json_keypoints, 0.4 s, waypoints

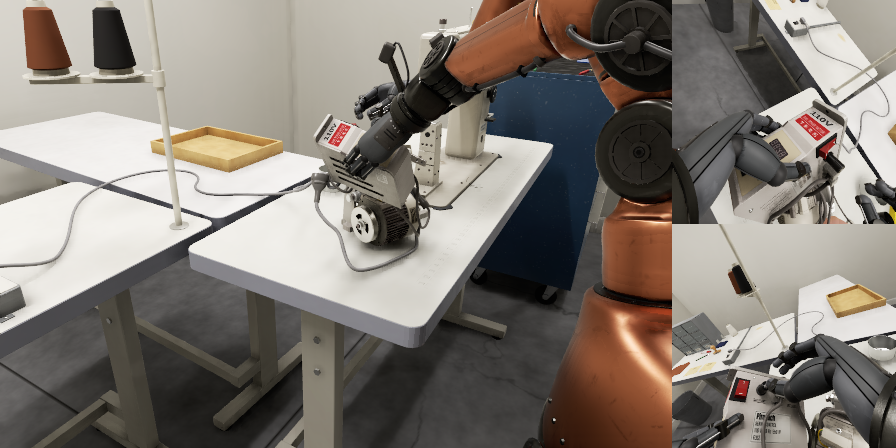R 249 -600 274, 79 49 -36, 48 -87 -13, 15, tips 12 25 104, 20 53 105, 5 53 105, -8 33 55. L 284 -514 233, -1 -90 -44, -71 -31 63, 49, tips 16 -11 104, 15 -73 105, 3 -72 106, -12 -70 102. Camera 524 257 471, -23 -88 -42, -97 25 1
{"right": {"points": [154.0, -658.9, 317.1, 240.9, -584.6, 276.6, 257.6, -614.9, 271.9], "thumb": [12.4, 25.3, 104.2], "index": [19.8, 52.8, 105.2], "middle": [5.2, 52.9, 104.6], "ring": [-8.4, 33.4, 55.3]}, "left": {"points": [284.3, -406.5, 286.0, 259.2, -524.8, 254.8, 307.9, -503.6, 211.3], "thumb": [16.4, -11.3, 104.3], "index": [15.5, -73.0, 105.2], "middle": [2.8, -72.0, 105.6], "ring": [-12.2, -70.4, 102.2]}}

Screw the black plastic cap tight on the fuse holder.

{"right": {"points": [148.2, -661.5, 326.1, 235.1, -587.2, 285.6, 251.9, -617.6, 280.9], "thumb": [12.9, 25.1, 104.2], "index": [19.7, 52.7, 105.2], "middle": [5.2, 52.8, 104.7], "ring": [-8.4, 33.4, 55.4]}, "left": {"points": [284.3, -405.1, 287.8, 264.4, -521.4, 253.2, 302.2, -505.3, 218.8], "thumb": [20.9, -53.4, 88.3], "index": [17.0, -43.8, 99.3], "middle": [3.7, -53.9, 102.4], "ring": [-11.2, -62.3, 101.6]}}
